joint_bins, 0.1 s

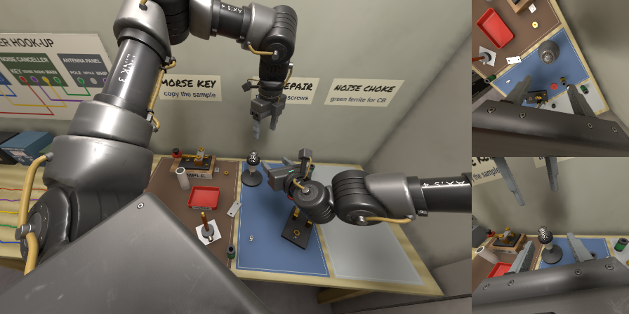R joints 105 -6 -124 112 0 -54 -56, 493 196 218, 57 75 -34, 79 -61 0, 64. L joints 131 28 -130 96 -68 33 -130, 549 278 281, 0 0 -100, 98 -22 0, 72. Torso joints 733. Base. Head 39 44. Camera 114 52 613, 56 46 -69, 63 -77 0

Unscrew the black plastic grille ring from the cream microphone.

116 130 127 118 143 139 106 149 122 132 130 131 128 121 104 167 128 128 128 128 128 128
